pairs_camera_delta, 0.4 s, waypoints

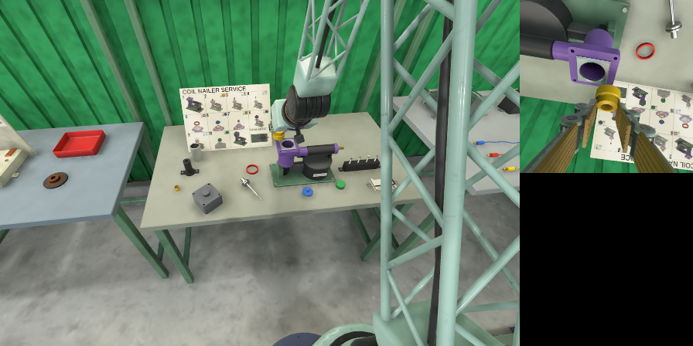R 76 -174 920, -12 0 99, -99 11 -12, 35. Camera 815, 0 -68 -73

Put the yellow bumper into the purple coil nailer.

position x=+39 y=+20 z=+0 rotation rx=-0.5 ry=+2.1 rz=+1.5 grip=-8
